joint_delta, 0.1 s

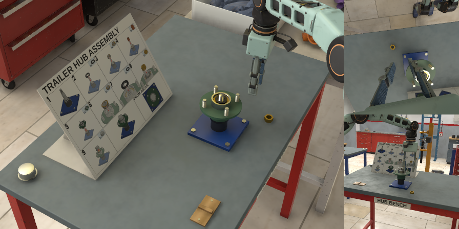R joints 46 45 10 60 -7 76 -47, 498 -413 161, 0 0 -100, -16 99 0, 44. Torso joints 334. Base. Camera 121 668 1076, 38 -63 -68, -85 -52 0

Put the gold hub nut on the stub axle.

R541506504536494454427500
